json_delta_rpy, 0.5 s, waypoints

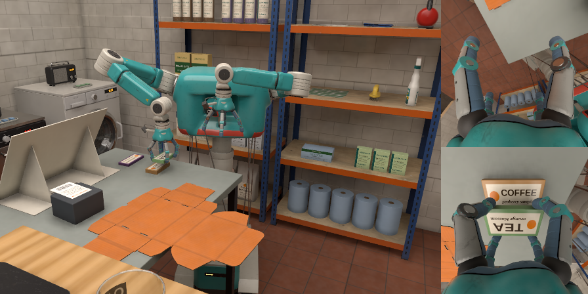R 369 -214 863, -1 1 -100, -47 88 1, 79, tips 0 -47 123, 45 0 124, 0 46 123, -44 0 123. L 418 35 1008, 0 0 -100, 0 -100 0, 126, tips 0 73 123, 73 0 123, 0 -73 123, -73 0 123. Base. Camera 1785 133 1424, -94 -7 -34, -8 100 2

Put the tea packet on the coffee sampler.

{"right": {"position": {"x": -8.1, "y": -27.2, "z": -31.8}, "rotation": {"roll": 0.0, "pitch": 0.0, "yaw": -0.1}, "grip": 0.51, "thumb": {"thumb_x": 0.0, "thumb_y": 4.6, "thumb_z": -0.1}, "index": {"index_x": -9.0, "index_y": 1.5, "index_z": -0.5}, "middle": {"middle_x": 1.5, "middle_y": -9.0, "middle_z": -0.5}, "ring": {"ring_x": 7.5, "ring_y": 1.5, "ring_z": -0.5}}, "left": {"position": {"x": -0.2, "y": -0.3, "z": 0.3}}}
